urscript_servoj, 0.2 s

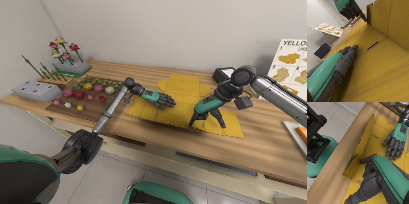R joints 65 43 -55 109 85 -95 -23, 414 -124 894, -18 -33 -93, 7 94 -34, 74, tips 15 -12 123, 15 108 123, 6 44 74, -10 40 66, -22 39 60. L joints 39 18 -14 76 76 -88 -75, 536 110 798, 3 -30 -95, -3 95 -30, 30, tips 56 -104 74, 27 -144 97, 4 -154 101, -18 -144 97, -40 -123 85. Torso joints 224. Base. Camera 146 21 1274, 66 19 -72, 24 -97 -4
servoj([1.1279, 0.7576, -0.9657, 1.8986, 1.4749, -1.6515, -0.4093]) # right
rq_move(60) # right
set_thumb([0.015, -0.012, 0.123]) # right
set_index([0.015, 0.108, 0.123]) # right
set_middle([0.006, 0.044, 0.074]) # right
set_ring([-0.010, 0.040, 0.066]) # right
set_little([-0.022, 0.039, 0.060]) # right
servoj([0.6723, 0.3121, -0.2386, 1.3182, 1.3199, -1.5305, -1.3118]) # left
rq_move(176) # left
set_thumb([0.056, -0.104, 0.074]) # left
set_index([0.027, -0.144, 0.097]) # left
set_middle([0.004, -0.154, 0.101]) # left
set_ring([-0.018, -0.144, 0.097]) # left
set_little([-0.040, -0.123, 0.085]) # left
set_torso([0.224])
set_base([0.000, 0.000, 0.0000])

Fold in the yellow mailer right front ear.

servoj([1.1314, 0.7555, -0.9648, 1.8948, 1.4757, -1.6541, -0.4106]) # right
rq_move(63) # right
set_thumb([0.015, -0.009, 0.123]) # right
set_index([0.015, 0.107, 0.123]) # right
set_little([-0.021, 0.039, 0.060]) # right
servoj([0.6819, 0.3190, -0.2854, 1.3120, 1.2635, -1.5430, -1.3081]) # left
rq_move(216) # left
set_thumb([0.055, -0.103, 0.075]) # left
set_index([0.031, -0.135, 0.105]) # left
set_middle([0.011, -0.129, 0.121]) # left
set_base([0.000, 0.000, -0.0001])
